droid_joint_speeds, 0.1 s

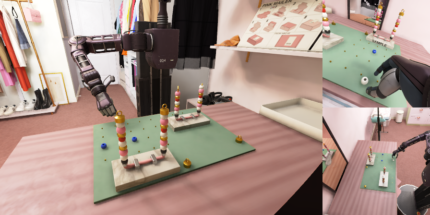R joints 93 106 -124 117 91 -21 15, 341 -360 51, 4 42 -91, 100 -10 0, 20, tips 13 17 105, 13 62 106, 6 37 62, -9 34 56, -18 32 50. Torso joints 660. Base. Camera 993 -434 370, -83 38 -41, 41 91 1

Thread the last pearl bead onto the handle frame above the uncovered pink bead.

[-0.01, -0.02, 0.00, 0.01, -0.05, 0.01, 0.07, 0.75, 0.000, 0.000, 0.000, 0.000, 0.000, 0.000, 0.000, 0.000, 0.000, 0.000, 0.000, 0.000, 0.000, 0.000, 0.000, 0.000, 0.000, 0.000, 0.00]
